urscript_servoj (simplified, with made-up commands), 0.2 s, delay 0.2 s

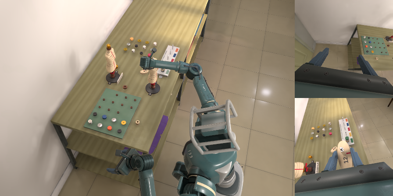R joints 118 52 -107 72 -123 111 96, 519 -536 265, 0 -73 -68, -100 0 0, 39. L joints 139 64 -88 113 -83 87 43, 433 258 397, 72 -13 -68, -17 -98 0, 91. Torso joints 245. Base. Camera 103 756 1585, 21 -59 -78, -94 -33 0
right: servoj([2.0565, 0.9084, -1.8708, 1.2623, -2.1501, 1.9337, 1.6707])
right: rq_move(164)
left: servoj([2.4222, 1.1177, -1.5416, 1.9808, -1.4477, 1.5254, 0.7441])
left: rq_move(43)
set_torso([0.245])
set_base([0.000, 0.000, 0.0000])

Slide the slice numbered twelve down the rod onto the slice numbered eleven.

right: servoj([2.0560, 0.9095, -1.8705, 1.2633, -2.1500, 1.9326, 1.6706])
right: rq_move(134)
